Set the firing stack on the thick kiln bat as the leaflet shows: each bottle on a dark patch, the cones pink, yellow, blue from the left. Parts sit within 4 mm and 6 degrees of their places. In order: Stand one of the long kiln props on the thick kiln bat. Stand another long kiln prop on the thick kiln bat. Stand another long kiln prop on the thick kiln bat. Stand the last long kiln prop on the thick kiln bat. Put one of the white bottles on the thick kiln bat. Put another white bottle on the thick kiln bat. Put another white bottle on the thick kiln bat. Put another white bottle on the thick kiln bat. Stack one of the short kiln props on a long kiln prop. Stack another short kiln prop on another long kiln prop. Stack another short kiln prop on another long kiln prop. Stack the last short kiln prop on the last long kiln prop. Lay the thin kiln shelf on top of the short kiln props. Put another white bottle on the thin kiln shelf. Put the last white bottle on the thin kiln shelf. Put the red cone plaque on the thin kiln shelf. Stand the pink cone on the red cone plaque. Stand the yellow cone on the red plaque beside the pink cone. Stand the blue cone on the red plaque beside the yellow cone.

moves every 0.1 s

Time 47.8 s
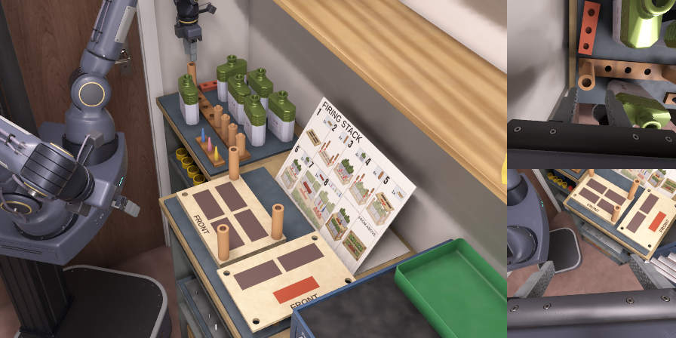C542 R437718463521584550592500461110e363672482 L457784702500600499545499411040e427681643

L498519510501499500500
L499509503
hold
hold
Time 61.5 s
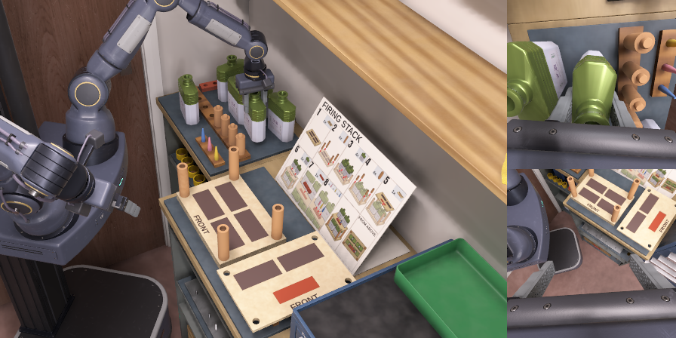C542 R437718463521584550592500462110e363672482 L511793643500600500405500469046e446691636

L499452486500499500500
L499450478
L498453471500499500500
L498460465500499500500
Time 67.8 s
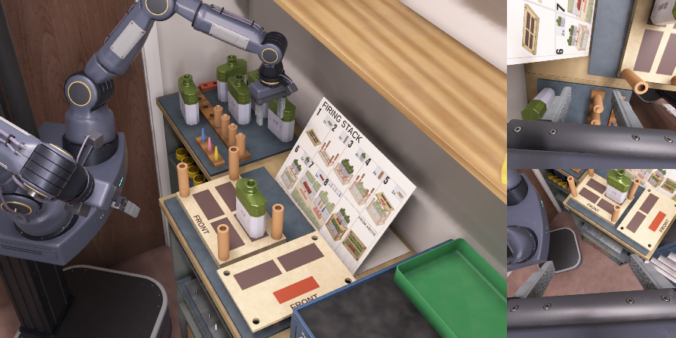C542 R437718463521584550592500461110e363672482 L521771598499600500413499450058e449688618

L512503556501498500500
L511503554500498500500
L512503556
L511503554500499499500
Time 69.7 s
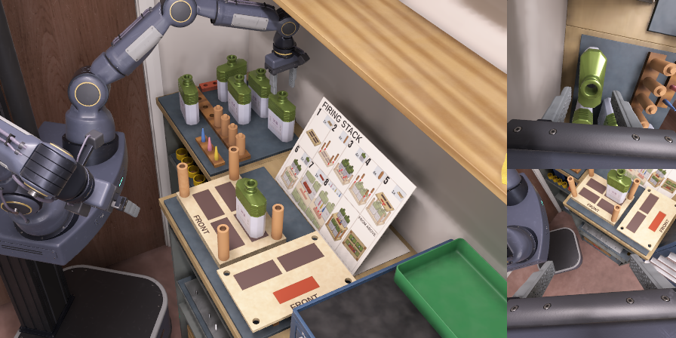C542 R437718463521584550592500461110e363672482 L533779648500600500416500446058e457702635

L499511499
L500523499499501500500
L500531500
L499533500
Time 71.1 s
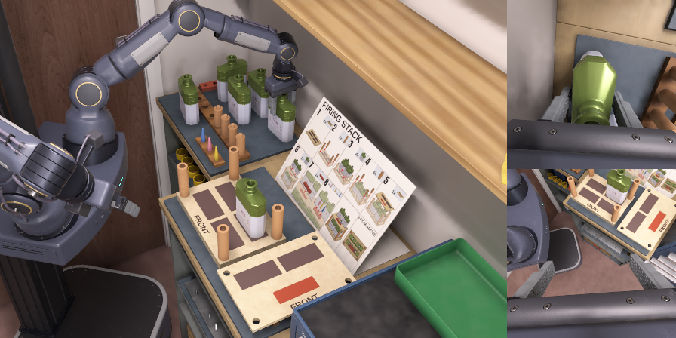C542 R437718463521584550592500461110e363672482 L533800648500600499415500447054e462709636

hold
L499499500500500500494
hold
L499499500500500500494
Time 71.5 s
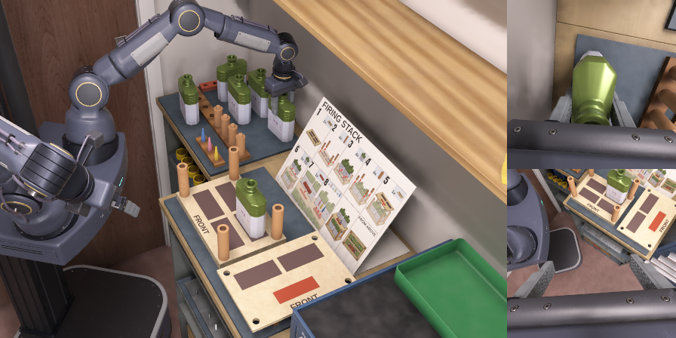C542 R437718463521584550592500461110e363672482 L533800648500600499415500447046e462709636

hold
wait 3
L499487499
L498474498
L494461489
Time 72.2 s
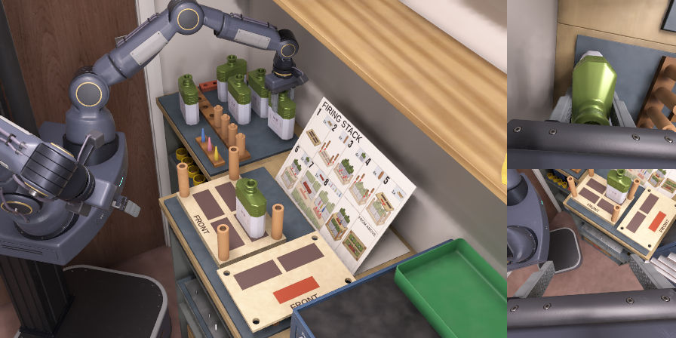C542 R437718463521584550592500462110e363672482 L533795647500600499415499447046e461707636

L488455478501501500500
L483459467
L479466459500501500500
L477471455499502500500
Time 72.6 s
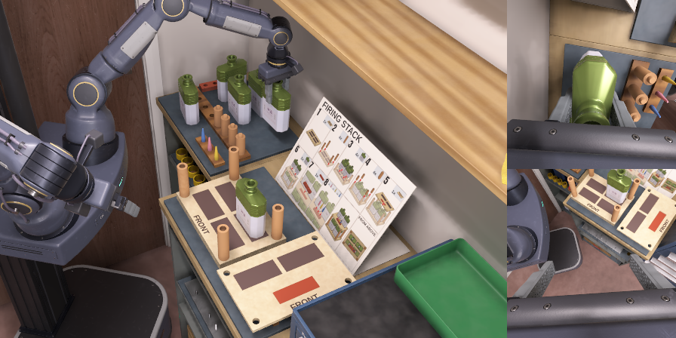C542 R437718463521584550592500462110e363672482 L526779634500600500415500448046e452694631

L477471455
L478471457500501500500
L478471455500501500500
L477471455500502500500
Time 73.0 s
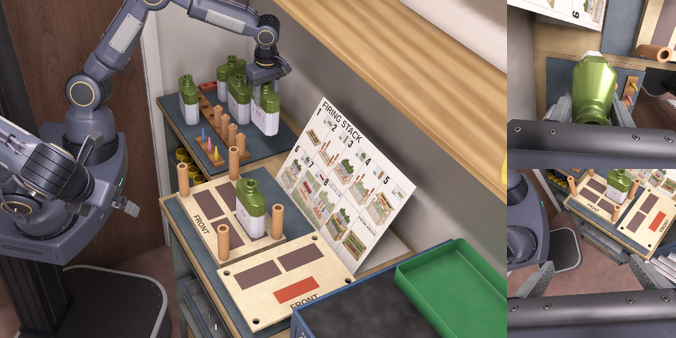C542 R437718463521584550592500462110e363672482 L518769618500600500414500450046e443684625

L477472456
L477474456499501500500
L477476455499502500500e486489487
L476483452
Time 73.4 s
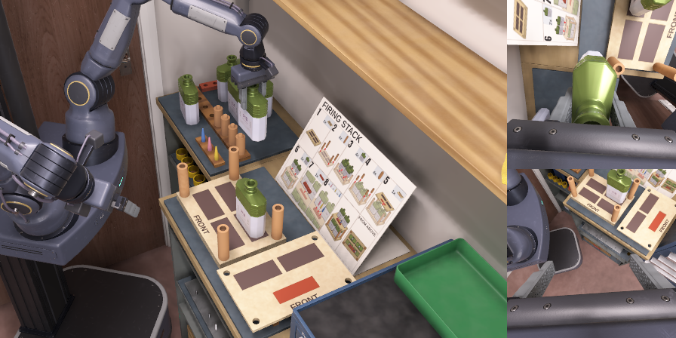C542 R437718463521584550592500462110e363672482 L508758598500600500413500452046e435678621

L475491451500501500500
L474502451500502501500
L477511455
L482527465500501500500
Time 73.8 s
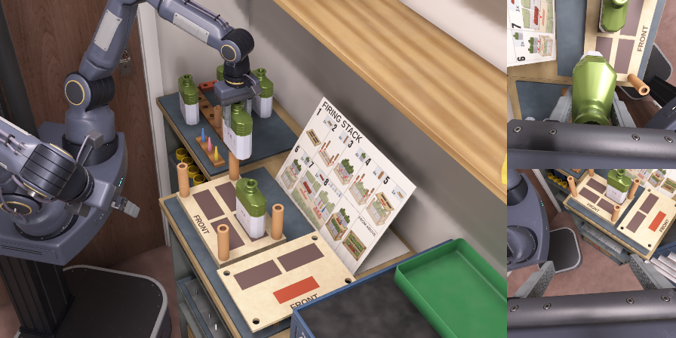C542 R437718463521584550592500461110e363672482 L497757575500600500411500454046e433676614

L488541477
L492551487
L496550495
L498542499
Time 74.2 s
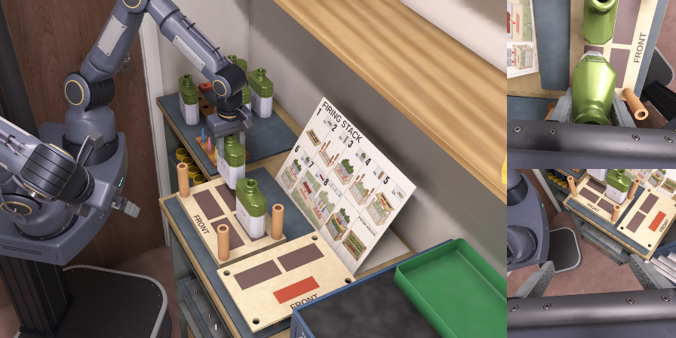C542 R437718463521584550592500461110e363672482 L494775567500600500411500454046e439680609

L499530500
L499515501
hold
L499498502
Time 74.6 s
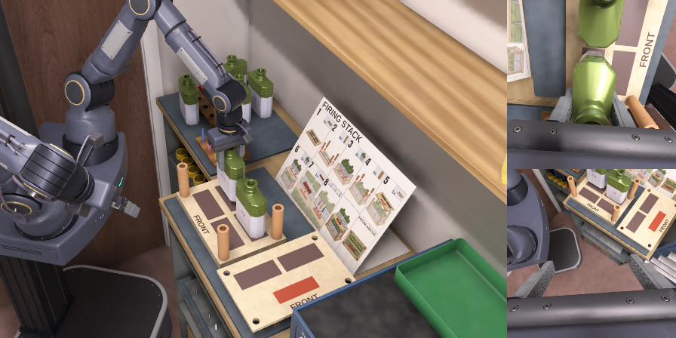C542 R437718463521584550592500461110e363672482 L493787567500600500411500454046e443682607

hold
L499500501
L499509501499501500500
L498518502
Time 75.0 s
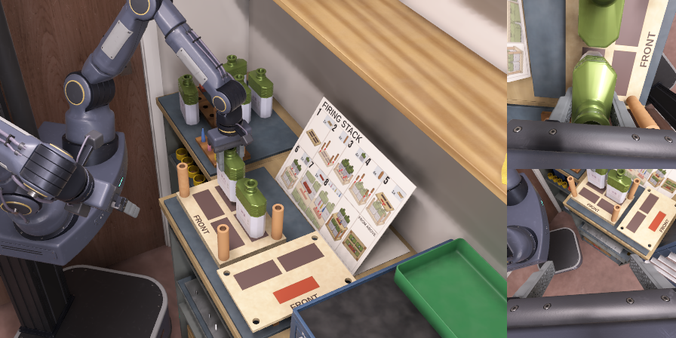C542 R437718463521584550592500461110e363672482 L493787567500600500411500454046e443683606

L498517502
L499508501
L499503501
L499501501500500499510
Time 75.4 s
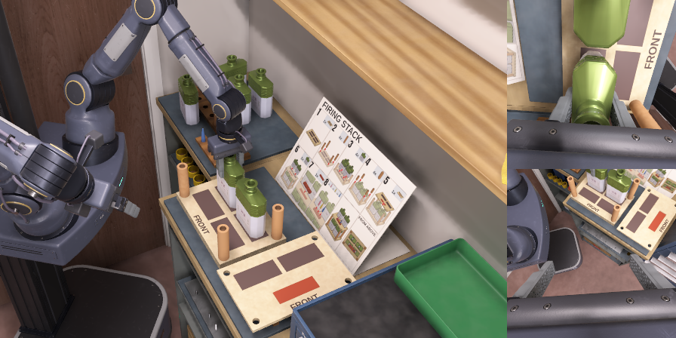C542 R437718463521584550592500461110e363672482 L493794567500600500411500455046e446685605

L500500501500500499509
L500501501499500500500
hold
hold
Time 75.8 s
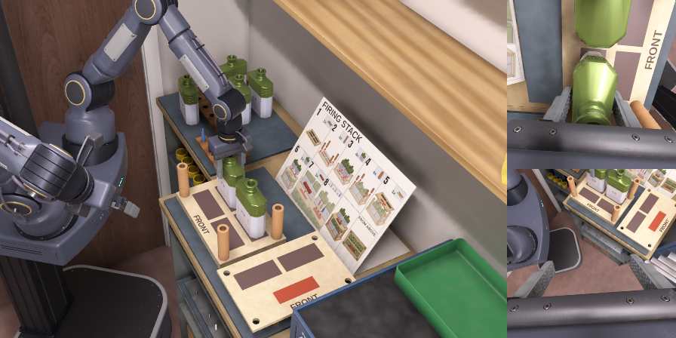C542 R437718463521584550592500461110e363672482 L493794568500600499411500455056e446685606

hold
hold
hold
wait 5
L499485502
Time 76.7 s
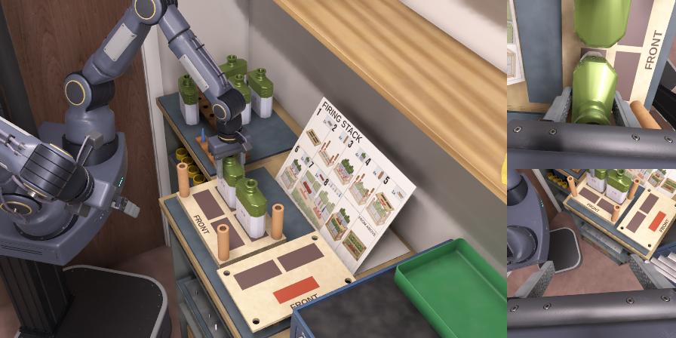C542 R437718463521584550592500461110e363672482 L493794567500600499411500455055e446685606

L499470502
L499458501
L499452504
L499456518
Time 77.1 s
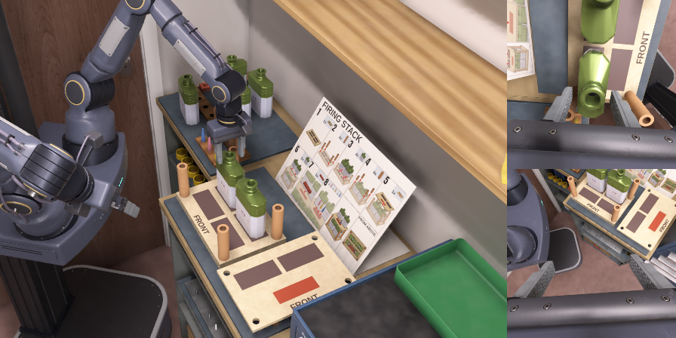C542 R437718463521584550592500462110e363672482 L493781568501600499411500455055e439680610

L500467533
L502483545501500500500
L502495552501501500503
L502501554
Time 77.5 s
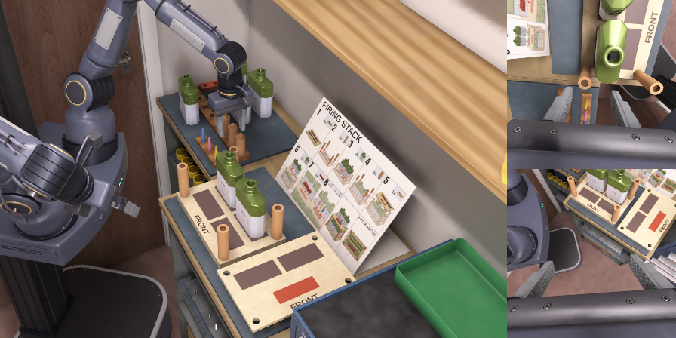C542 R437718463521584550592500462110e363672482 L494769583501600499411500455055e431676620

L502502553
L502503553
L501503552
L502503553
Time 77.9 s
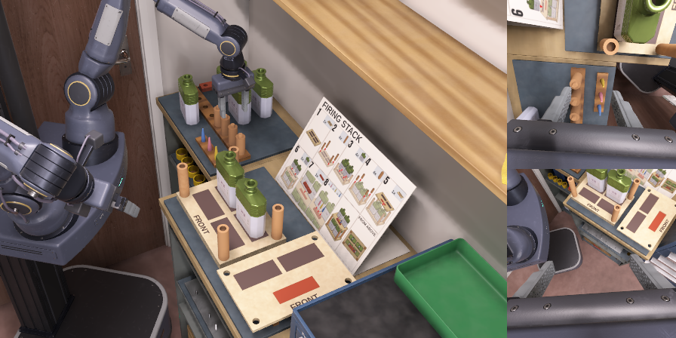C542 R437718463521584550592500461110e363672482 L495771608500600499410500456058e428676628

L502503553501501500500
L502503554
L502503552
L502503553
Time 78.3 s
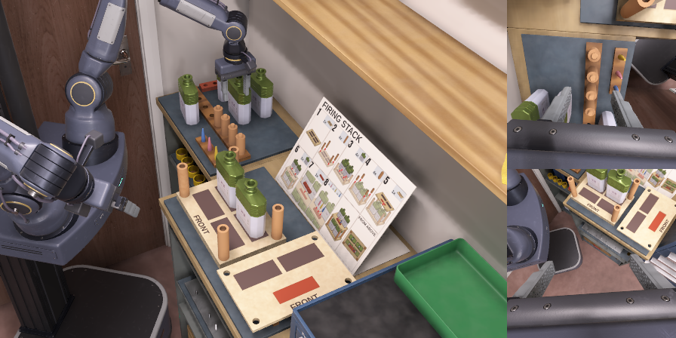C542 R437718463521584550592500461110e363672482 L497772631500600500410500457058e427677633

L501503553
L502503554
L502503551501501500500
L502504552
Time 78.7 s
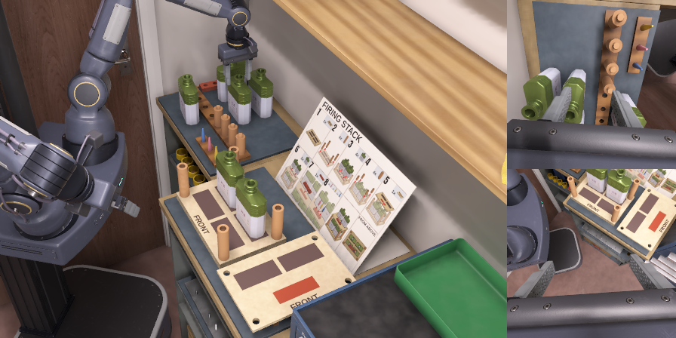C542 R437718463521584550592500461110e363672482 L498774654500600500410500457058e429680638

L501505549
L501510539
L500514524
L500510512
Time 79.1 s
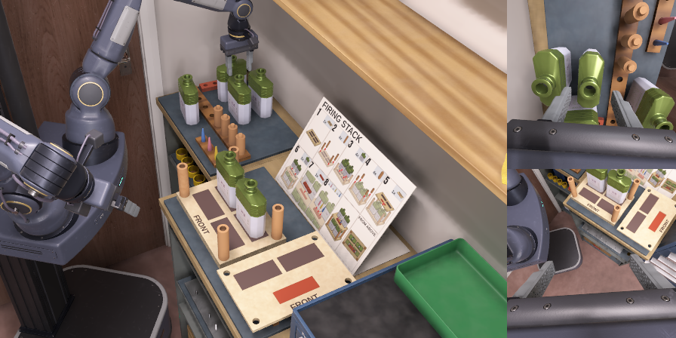C542 R437718463521584550592500461110e363672482 L498778671500600500409500458058e434685643

hold
hold
hold
hold
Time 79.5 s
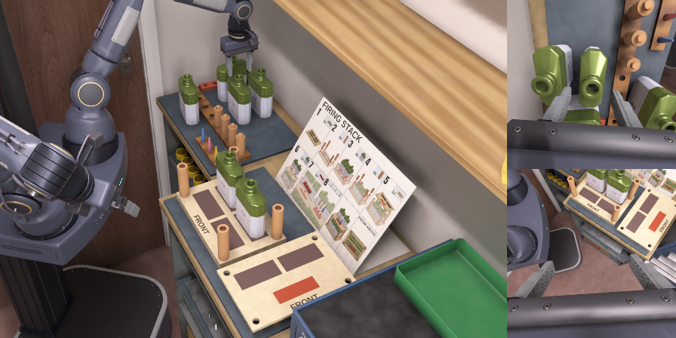C542 R437718463521584550592500462110e363672482 L499779672500600500409500458058e434685643

hold
L499499499
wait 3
L499510499
L499521499
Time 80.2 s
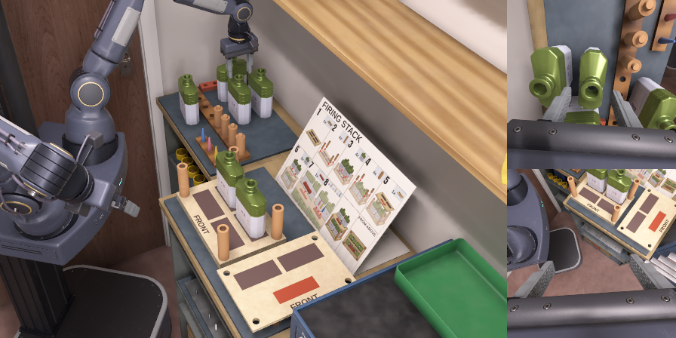C542 R437718463521584550592500461110e363672482 L499781671500600501409500458058e435686643

L499529499499500500500
L499532500
L499529500
L499523500
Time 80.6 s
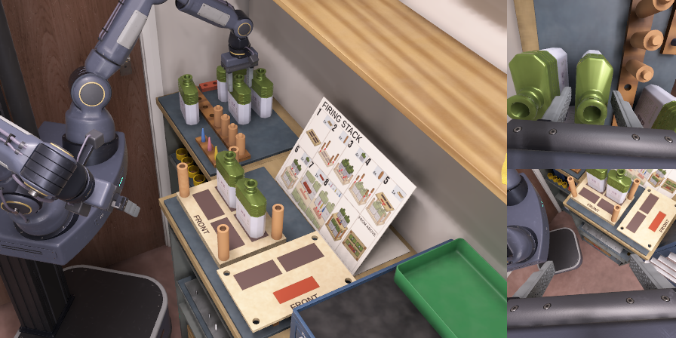C542 R437718463521584550592500461110e363672482 L499794671500600500409500457058e440690645

L498514500
L498508500
L499503500
hold
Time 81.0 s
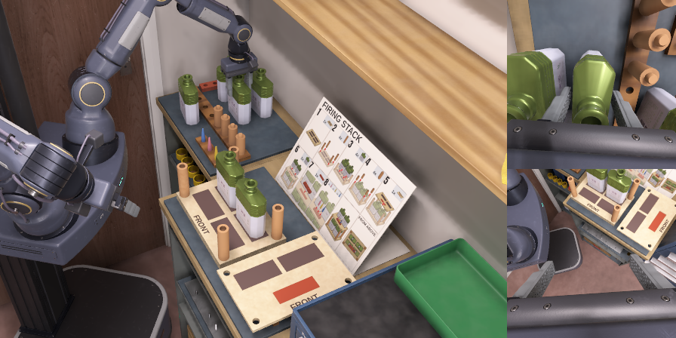C542 R437718463521584550592500461110e363672482 L498798671500600500409500458058e441692646

hold
L499499500500500500494
hold
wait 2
L499499500500500499494
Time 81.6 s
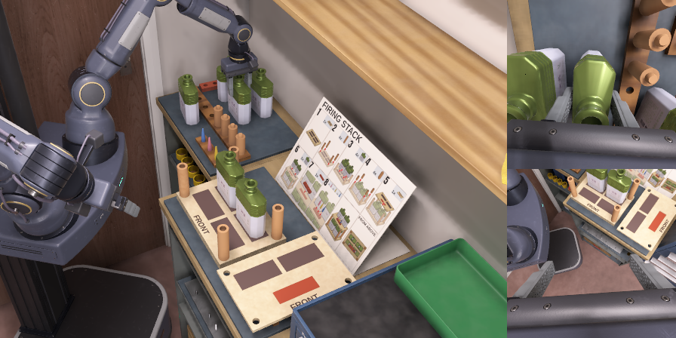C542 R437718463521584550592500461110e363672482 L499798671500600500409500458052e441692646

hold
L499499500500500500494
hold
hold
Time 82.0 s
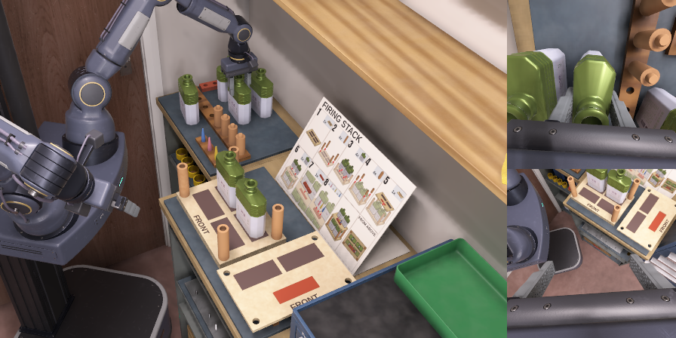C542 R437718463521584550592500461110e363672482 L499798671500600499409500458046e441692646

hold
L499487499
L499474498
L499460492
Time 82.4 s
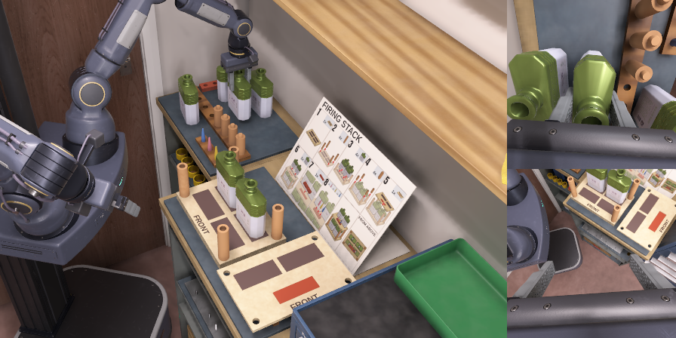C542 R437718463521584550592500462110e363672482 L499793671500600499409500458046e439690645

L498453485
L498451474
L498456466
L498460461
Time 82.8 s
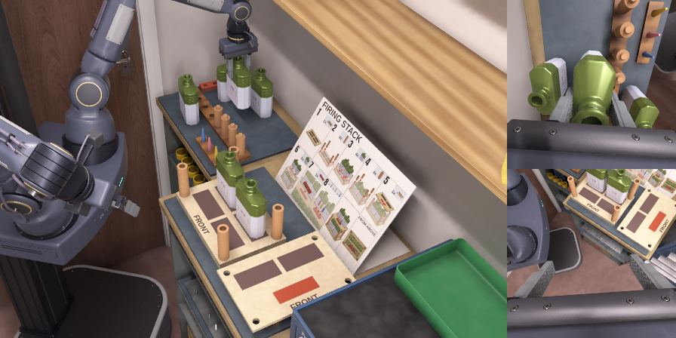C542 R437718463521584550592500461110e363672482 L498772659500600500409500458046e430682640

L497464459
L497471454
L496478450
L496482447500499500500
